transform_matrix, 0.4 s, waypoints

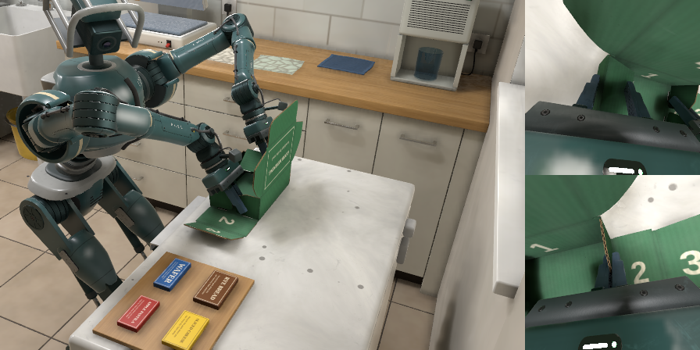R 525 -93 28, 61 -2 -79, -3 -100 0, 2. L 530 103 71, 55 -17 -82, -2 -98 20, 43. Base. Camera 959 -1081 748, -32 81 -50, 92 39 5
right matrix: 0.792 -0.031 0.609 0.525 -0.023 -1.000 -0.021 -0.093 0.610 0.003 -0.793 0.028; gripper: 0.002
left matrix: 0.835 -0.015 0.551 0.530 0.096 -0.980 -0.172 0.103 0.542 0.197 -0.817 0.071; gripper: 0.043
base: 0.000 0.000 0.000

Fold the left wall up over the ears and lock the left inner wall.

right matrix: 0.792 -0.027 0.610 0.525 -0.017 -1.000 -0.021 -0.092 0.610 0.006 -0.792 0.025; gripper: 0.000
left matrix: 0.836 -0.024 0.549 0.534 -0.020 -1.000 -0.014 0.105 0.549 0.001 -0.836 0.045; gripper: 0.024
base: 0.000 0.000 -0.001
